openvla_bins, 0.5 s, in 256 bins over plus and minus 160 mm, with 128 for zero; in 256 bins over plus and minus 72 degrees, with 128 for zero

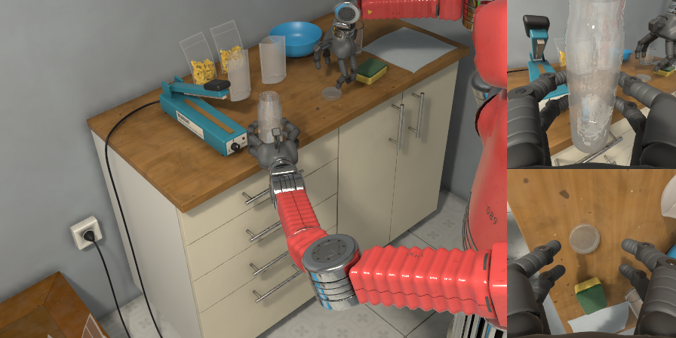R 227 -275 1783, -6 60 80, -58 -67 46, 74, tips 19 -45 146, 18 45 146, -18 46 146, -18 -45 147. L 40 -96 1534, -14 -61 78, 99 -14 7, 50, tips 18 34 146, 18 -32 146, -18 -32 146, -18 33 146. Camera 1794, -7 -78 -62

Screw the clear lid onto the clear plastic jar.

127 136 135 119 131 124 128 128 132 128 128 123 128 128 123 128 128 133 128 128 128 128 128 128 128 71 128 128 128 128 128 128 128 128 128 128 128 128
